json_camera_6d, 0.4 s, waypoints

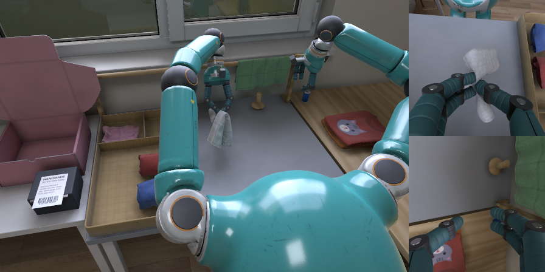R 351 -195 1019, -5 49 87, -17 -86 48, 39, tips 0 -29 146, 12 28 147, -12 27 147. L 52 -86 951, 10 99 10, -98 12 -16, 0, tips 0 6 143, 12 -7 145, -12 -7 146. Base. Camera 721, 0 -76 -65
{"right": {"position": [0.351, -0.195, 1.019], "rotation": [-0.984, 0.123, -0.130, -0.171, -0.863, 0.476], "gripper": 0.039, "thumb": [0.000, -0.029, 0.146], "index": [0.012, 0.028, 0.147], "middle": [-0.012, 0.027, 0.147]}, "left": {"position": [0.052, -0.086, 0.951], "rotation": [0.167, 0.087, -0.982, -0.981, 0.116, -0.157], "gripper": 0.000, "thumb": [0.000, 0.006, 0.143], "index": [0.012, -0.007, 0.145], "middle": [-0.012, -0.007, 0.146]}, "base": [0.000, 0.000, 0.000]}

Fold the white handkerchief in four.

{"right": {"position": [0.351, -0.195, 1.019], "rotation": [-0.984, 0.123, -0.130, -0.171, -0.863, 0.476], "gripper": 0.039, "thumb": [0.000, -0.029, 0.146], "index": [0.012, 0.028, 0.147], "middle": [-0.012, 0.028, 0.147]}, "left": {"position": [0.054, -0.085, 0.947], "rotation": [0.166, 0.060, -0.984, -0.979, 0.128, -0.158], "gripper": 0.000, "thumb": [0.000, -0.002, 0.140], "index": [0.012, 0.000, 0.142], "middle": [-0.012, 0.001, 0.143]}, "base": [0.000, 0.000, 0.000]}
